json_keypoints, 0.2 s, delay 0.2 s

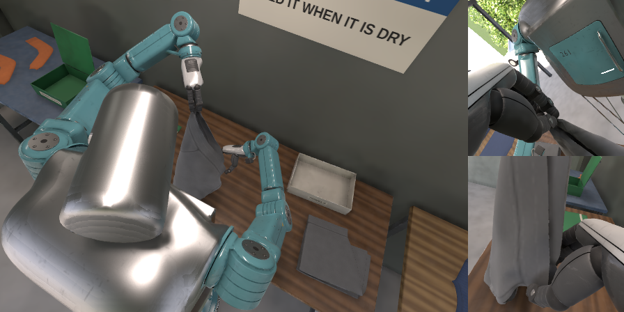R 416 1 291, -46 11 -88, 24 97 0, 32, tips 16 26 123, 21 71 125, 4 75 125. L 371 100 614, -19 -20 -96, 68 68 -28, 0, tips 14 -45 122, 21 -53 124, 3 -53 124. Base. Camera -91 -226 1166, 54 20 -81, 47 -88 10
{"right": {"points": [470.3, -12.4, 397.3, 409.5, -24.3, 291.3, 421.8, 26.6, 291.4], "thumb": [15.6, 25.8, 123.1], "index": [21.0, 71.3, 124.6], "middle": [4.4, 75.0, 124.5]}, "left": {"points": [394.5, 123.9, 729.0, 378.1, 107.2, 610.9, 364.6, 93.5, 616.4], "thumb": [13.6, -44.8, 121.8], "index": [21.3, -53.0, 124.4], "middle": [3.3, -53.3, 124.0]}, "base": [0.0, 0.0, 0.000]}

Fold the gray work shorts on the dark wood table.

{"right": {"points": [470.2, -12.4, 397.4, 411.4, -15.8, 291.3, 419.6, 18.1, 291.5], "thumb": [16.1, 32.1, 122.0], "index": [21.0, 65.4, 123.7], "middle": [4.4, 69.1, 124.2]}, "left": {"points": [394.4, 124.0, 729.7, 378.0, 107.2, 611.6, 364.5, 93.6, 617.1], "thumb": [20.0, -74.7, 104.2], "index": [19.5, -31.7, 113.0], "middle": [5.0, -42.9, 118.4]}}
